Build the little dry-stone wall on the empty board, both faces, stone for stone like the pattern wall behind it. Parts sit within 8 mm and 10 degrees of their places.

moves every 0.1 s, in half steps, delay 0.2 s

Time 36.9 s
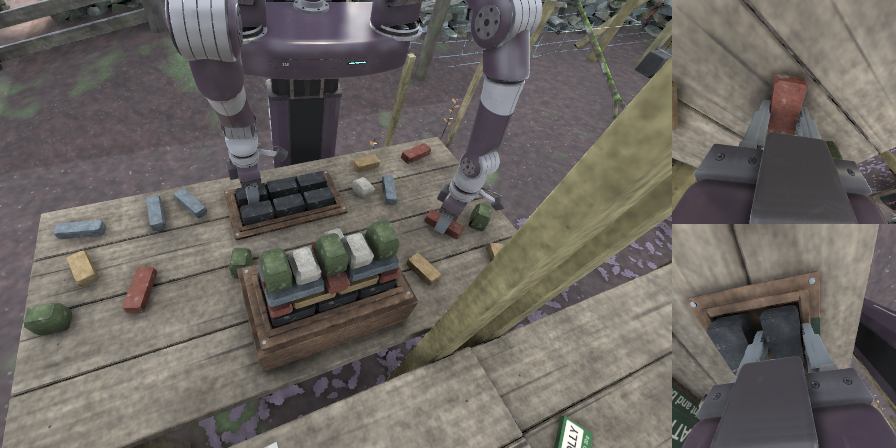C553 R454675399500600500463500593051e457554371 L588679387500600500556500583039e576556408

R488450487500492500500 L468460509500506500500
R477450469500482500510 L446458516500512500500
R463466449500472500500 L427464519500516500500
R450482432500466500500 L415472521502516501500
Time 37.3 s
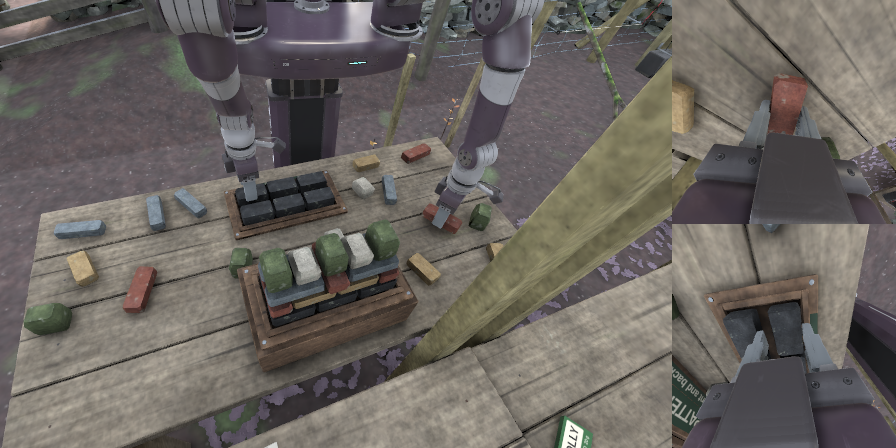C553 R452665395500600500457500590061e453543372 L582672389501600500560500580039e571548408

R446492423500464500500 L411476523502516501500
R446498423500462500500 L411480523499518502500
R449502425500462500500 L409482524499518502500
R450502427499462502500 L411484525502516501500
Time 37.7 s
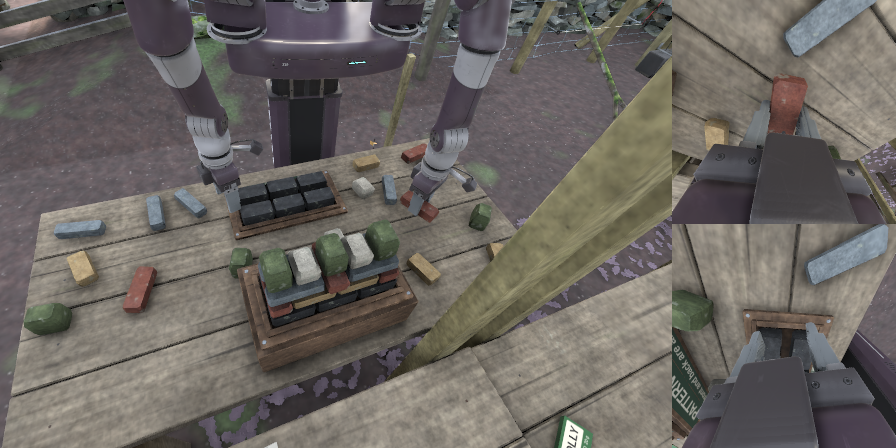C553 R440663379501600500434500575061e439537373 L563667393501600500570500571039e558541407

R449502425499462502500 L411484525502518501500
R449502425499464502500 L412484524500518500500
R449502425499464502500 L412484524500516500500
R449502425500462500500 L414484522500516500500
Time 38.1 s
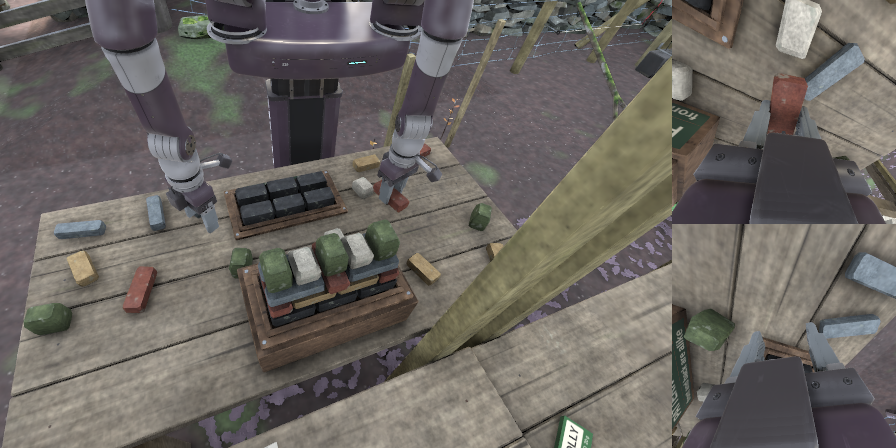C553 R428664363500600500415500553061e431538372 L543664398500600500579500562039e543537407

R449502425500462500500 L414486522500518500500
R449504425497462500500e486516495 L411486523500518500500e435498574
R449506425497462500500e486518498 L411490523502518501500e441502576
R450508429500462500500e480550493 L414492522500518500500e438500546
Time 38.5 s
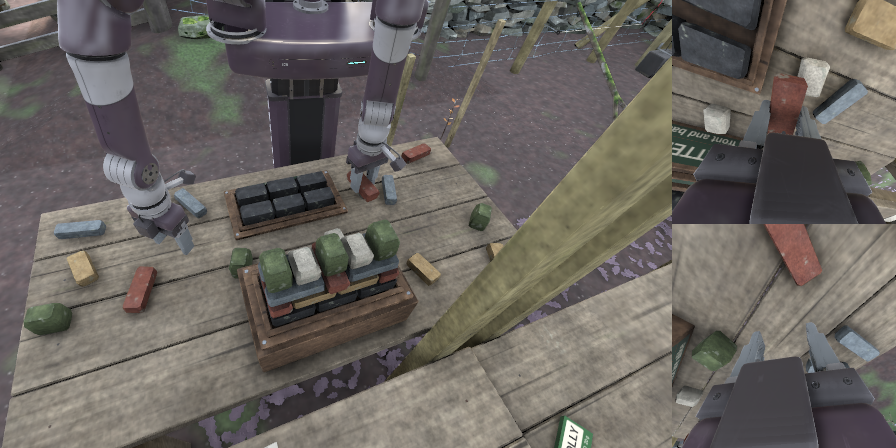C553 R417665346500600500404500528061e425543371 L523661403500600500586500551039e526535414

R453512435499466502500 L421498521500516500500
R461516444499472502500 L432504517500512500500
R473512458499478502500 L448504513500508503500
R483508474499486502500 L467506511500506503500
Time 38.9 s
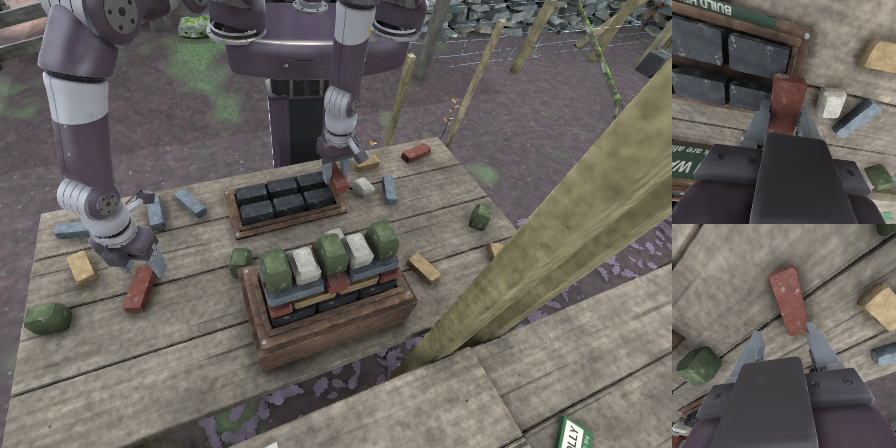C553 R406668332501600501400501503061e421555370 L506661407501600500591499541039e513536422

R494504489499492502500 L485504508
hold
hold
hold
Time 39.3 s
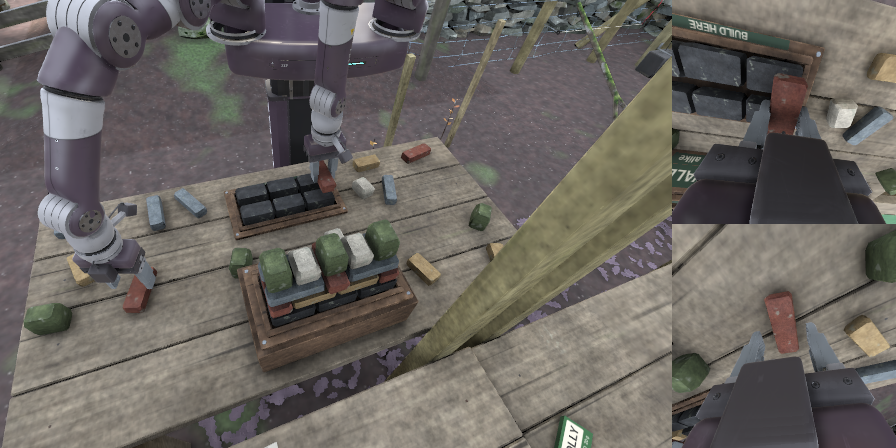C553 R404670328500600501400500495061e421559370 L501662408500600500592500538039e510537422

hold
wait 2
R503496503
hold
hold
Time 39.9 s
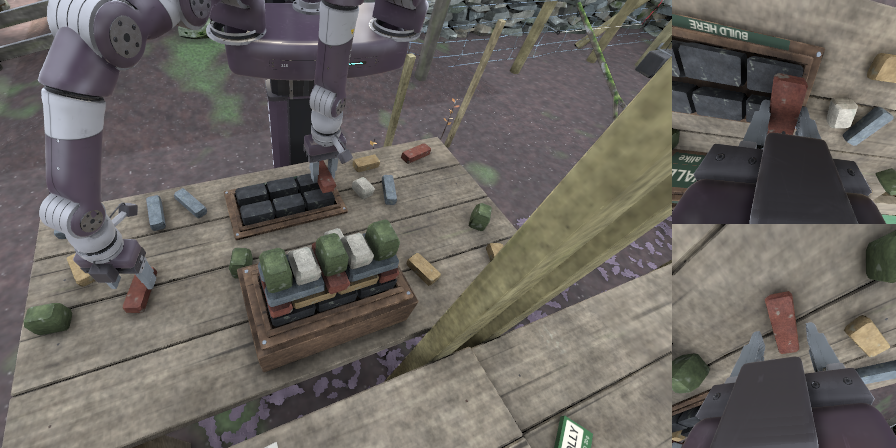C553 R404670328500600500400500495061e421559370 L501662408500600500592500538039e510537422

R500496503
hold
L503502503500502500500
L503512505
L502518504
L500516503
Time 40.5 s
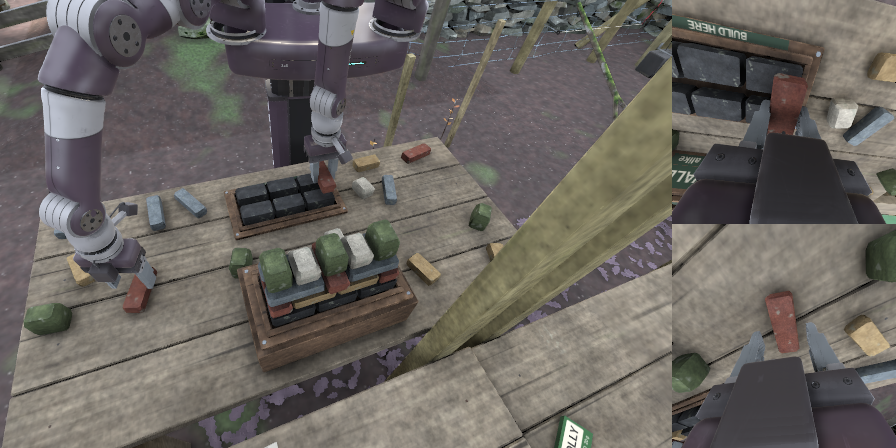C553 R404669328500600500400500495061e421559370 L502664409500600500593500537039e510539422

L502514501
L502512501
L502510501500500500510
L500504503500500500505
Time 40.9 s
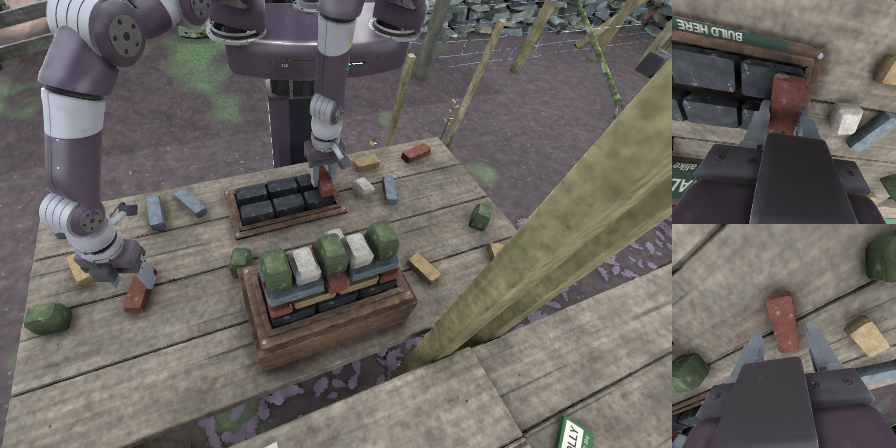C553 R404669328500600500400500495061e421559370 L501668409500600500593500537039e509542421

hold
hold
L503488503
L503470503
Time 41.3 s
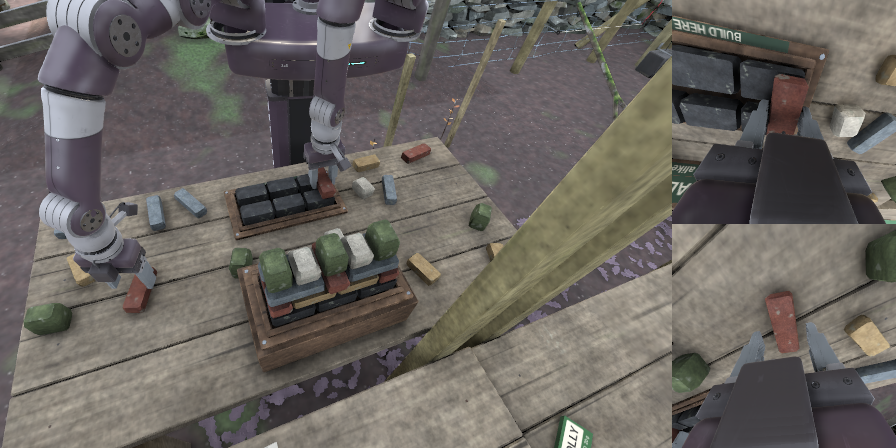C553 R404669328500600500400500495061e421559370 L501668409500600500593500537044e509543421

L512456495
L530450484500496500500
L555460468500492500518
L578480454500490500500
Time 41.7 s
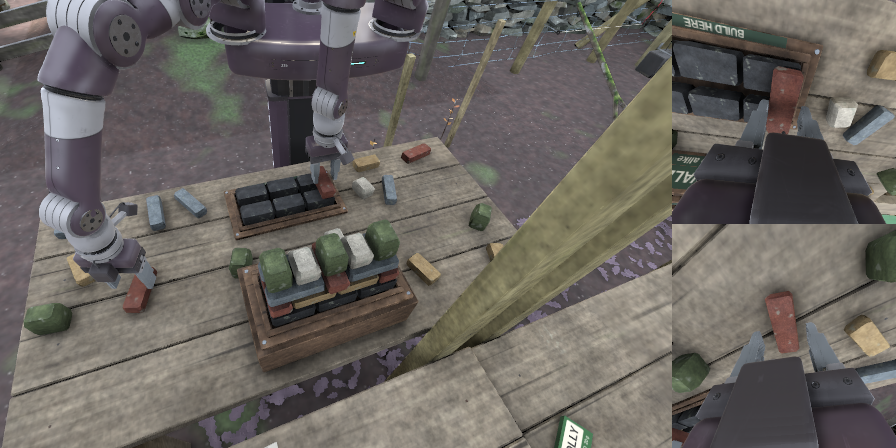C553 R404669328500600500400500495061e421559370 L504660407500600500592500538044e513535421

L590496443500490500500
L593506443498490499500
L591510442498490499500
L590512440498490499500
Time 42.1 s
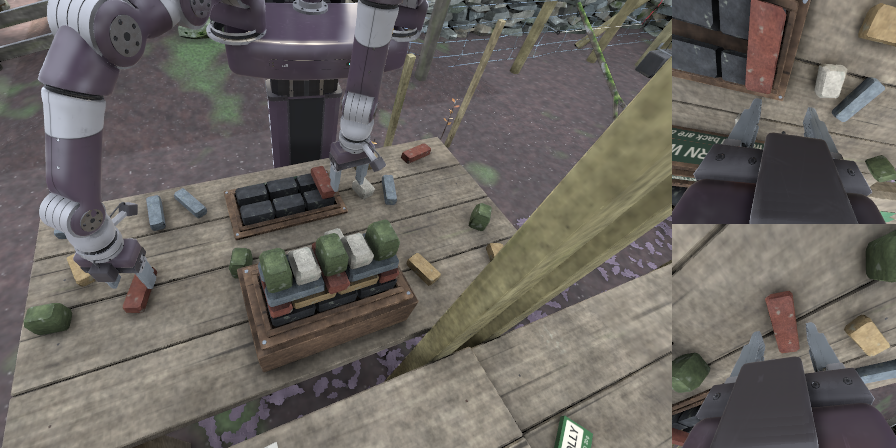C553 R404669328500600500400500495061e421559370 L522658395499600500589501545062e527534415

L588512436500488497500
L586514429500488497500
L582514425498490499500
L577514421498490499500
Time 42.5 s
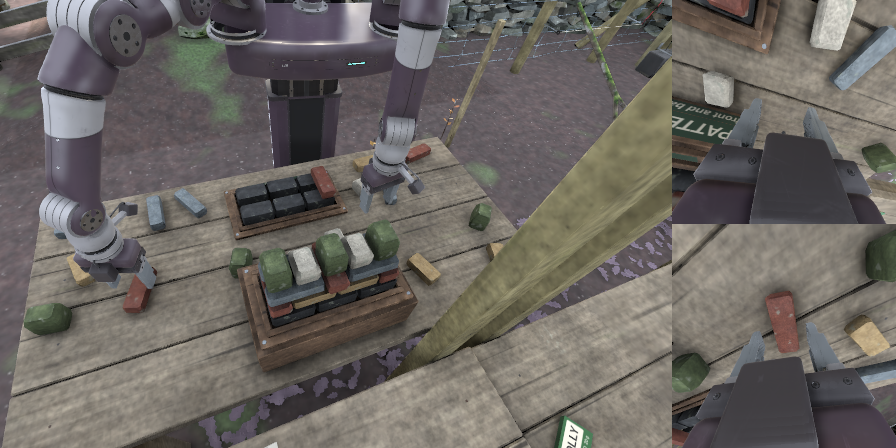C553 R404669328500600500400500495061e421559370 L541661381499600501585500552062e541540408

L573514420498488499500
L570516418498488499500
L566518422498490499500
L559520430497490497500
